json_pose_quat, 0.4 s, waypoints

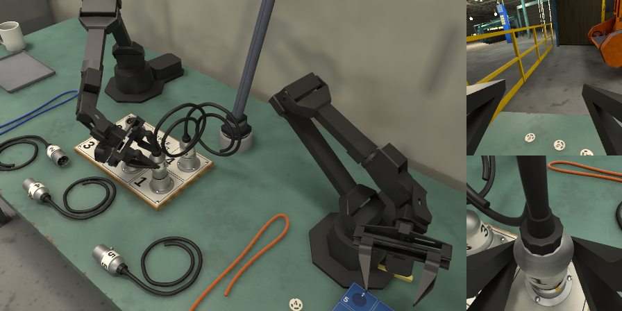R 281 9 110, -46 66 -59, 82 57 -1, 39. L 249 608 229, 93 37 -6, 35 -91 -20, 66. Camera 633 660 794, -50 -53 -68, -73 68 1
{"right": {"position": [0.281, 0.009, 0.110], "rotation": [0.402, -0.417, -0.789, -0.205], "gripper": 0.039}, "left": {"position": [0.249, 0.608, 0.229], "rotation": [0.197, -0.726, -0.062, -0.656], "gripper": 0.066}}

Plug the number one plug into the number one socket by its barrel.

{"right": {"position": [0.282, 0.008, 0.105], "rotation": [0.403, -0.416, -0.786, -0.215], "gripper": 0.035}, "left": {"position": [0.249, 0.608, 0.230], "rotation": [0.197, -0.727, -0.061, -0.655]}}
